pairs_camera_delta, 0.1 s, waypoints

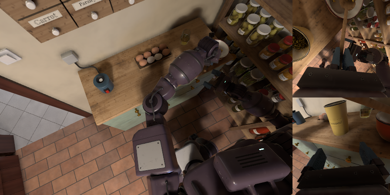R 402 -124 832, -76 -51 40, 62 -75 21, 94. L 357 -203 732, 49 13 86, 81 28 -50, 11. Camera 810, -6 -31 -95

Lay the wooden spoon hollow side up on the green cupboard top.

R: position x=+0 y=+0 z=+0 rotation rx=-0.1 ry=-0.1 rz=+0.0 grip=+1 | L: position x=+0 y=-2 z=+0 rotation rx=-10.6 ry=+8.5 rz=-9.2 grip=-11
